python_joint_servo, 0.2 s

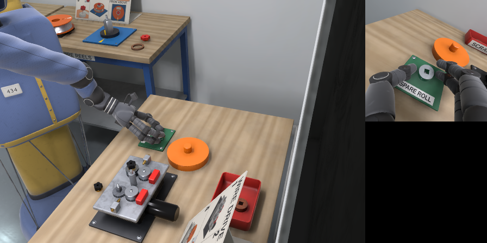R joints 127 -2 -118 127 -37 -41 -116, 608 306 34, 59 57 -57, 78 -59 21, 46, tips 0 -34 176, 15 34 178, -15 34 178. Torso joints 479. Base. Camera 1440 -158 809, -65 45 -61, 61 79 -6
arm.servo_j([2.210, -0.039, -2.060, 2.217, -0.638, -0.715, -2.032])
arm.gripper.move(0.046)
arm.move_thumb(0.000, -0.034, 0.176)
arm.move_index(0.015, 0.034, 0.178)
arm.move_middle(-0.015, 0.034, 0.178)
torso.move(0.479)
base.move(0.000, 0.000, 0.000)

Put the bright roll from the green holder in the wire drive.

arm.servo_j([2.211, -0.044, -2.063, 2.216, -0.644, -0.711, -2.033])
arm.gripper.move(0.048)
arm.move_thumb(0.000, -0.036, 0.176)
arm.move_middle(-0.015, 0.035, 0.178)
